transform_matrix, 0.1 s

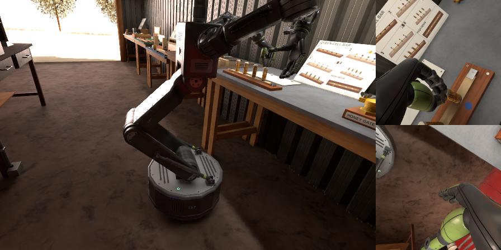R 288 -308 1011, -87 -17 -47, 50 -30 -81, 96, tips 15 -12 123, 21 106 124, 4 106 125, -13 107 122, -28 104 102. L 462 39 946, 5 -1 -100, -96 29 -5, 2, tips 16 -36 124, 23 -54 126, 7 -53 126, -10 -40 66, -21 -39 60. Base. Camera -233 -1052 1132, 19 87 -45, 98 -19 5
right matrix: 0.006 0.500 -0.866 0.288 0.939 -0.301 -0.167 -0.308 -0.344 -0.812 -0.471 1.011; gripper: 0.096; thumb: 0.015 -0.012 0.123; index: 0.021 0.106 0.124; middle: 0.004 0.106 0.125; ring: -0.013 0.107 0.122; little: -0.028 0.104 0.102
left matrix: -0.289 -0.956 0.046 0.462 -0.957 0.289 -0.006 0.039 -0.008 -0.046 -0.999 0.946; gripper: 0.002; thumb: 0.016 -0.036 0.124; index: 0.023 -0.054 0.126; middle: 0.007 -0.053 0.126; ring: -0.010 -0.040 0.066; little: -0.021 -0.039 0.060
base: 0.000 0.000 0.000

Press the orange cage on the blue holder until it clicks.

right matrix: 0.007 0.502 -0.865 0.288 0.939 -0.301 -0.167 -0.308 -0.345 -0.811 -0.473 1.011
left matrix: -0.289 -0.956 0.048 0.462 -0.957 0.289 -0.006 0.039 -0.008 -0.047 -0.999 0.946; gripper: 0.000; thumb: 0.015 -0.041 0.124; index: 0.024 -0.051 0.126; middle: 0.007 -0.051 0.126; little: -0.021 -0.040 0.060
